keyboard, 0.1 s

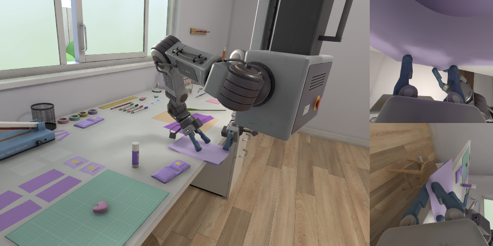R 199 413 836, -39 52 -76, -24 -85 -46, 2. L 106 406 845, 64 69 -34, 47 0 89, 72. Base. Camera 421, 3 36 93, 100 -9 0

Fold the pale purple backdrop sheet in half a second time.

R> a1 r2 k1 l2 x2 L> x1
